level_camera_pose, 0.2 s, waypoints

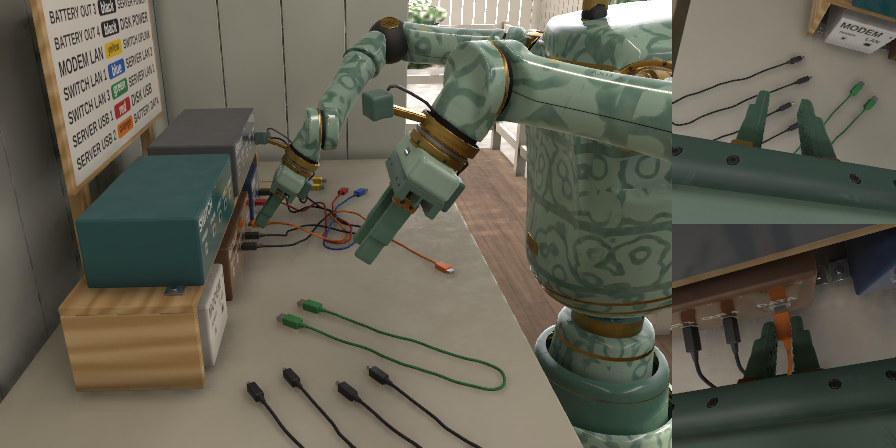R -151 455 1122, -56 83 -3, -1 2 100, 16. L 28 282 619, -57 82 -1, -1 1 100, 30. Base. Camera 1324, -1 39 92, 100 2 0
R462614530444583497499502600016 L507571405443582499499501600030 B500500500

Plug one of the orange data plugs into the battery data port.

R458614530443582497499503600000 L507570405443582499499500600030
